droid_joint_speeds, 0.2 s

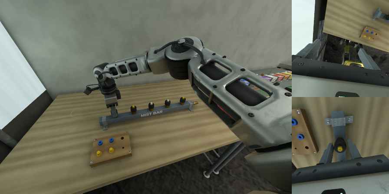R joints 107 2 -120 62 -60 73 138, 523 -4 73, 0 0 -100, 100 6 0, 40. L joints -17 137 43 86 135 -106 28, 380 299 373, 0 0 -100, 0 -100 0, 110. Torso joints 375. Base. Head -20 34. Camera 123 -30 416, 77 -28 -57, -34 -94 0

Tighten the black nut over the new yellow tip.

[-0.10, 0.07, 0.23, 0.04, -0.27, 0.11, -1.97, 0.63, 0.00, 0.00, 0.00, 0.00, 0.00, 0.00, 0.00, 0.00, 0.000, 0.000, 0.000, 0.00, 0.00, 0.00]
